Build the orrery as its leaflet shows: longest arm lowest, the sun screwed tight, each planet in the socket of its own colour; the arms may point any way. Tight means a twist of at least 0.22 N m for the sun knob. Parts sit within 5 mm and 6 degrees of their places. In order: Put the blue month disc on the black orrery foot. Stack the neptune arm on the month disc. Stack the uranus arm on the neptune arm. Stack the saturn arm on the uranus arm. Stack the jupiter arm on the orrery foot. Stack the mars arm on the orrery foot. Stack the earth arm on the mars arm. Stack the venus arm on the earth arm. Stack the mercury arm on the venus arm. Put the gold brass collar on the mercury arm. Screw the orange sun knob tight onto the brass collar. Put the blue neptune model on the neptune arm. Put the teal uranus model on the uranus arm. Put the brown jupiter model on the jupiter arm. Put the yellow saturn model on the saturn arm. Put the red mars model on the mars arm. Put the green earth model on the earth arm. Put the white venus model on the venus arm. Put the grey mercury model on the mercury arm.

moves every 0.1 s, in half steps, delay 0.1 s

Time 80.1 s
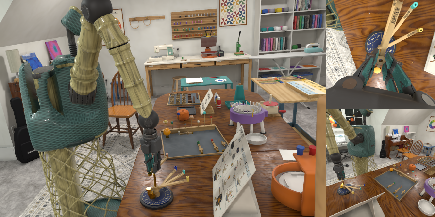C519 R475663510500600500587500452021e438491516

Re504502501
hold
R499500501
hold
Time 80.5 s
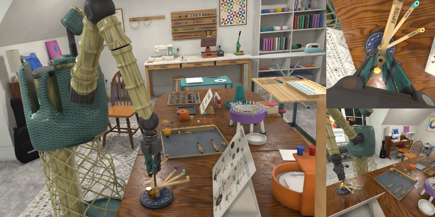C519 R475664510500600500588500452021e439492516

hold
R500512500
R500524500
R501542501
R500556503
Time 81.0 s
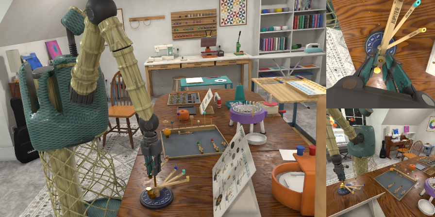C519 R475667510500600500588500452021e444495516

R500560503
R500554503
R500540503
R500526503
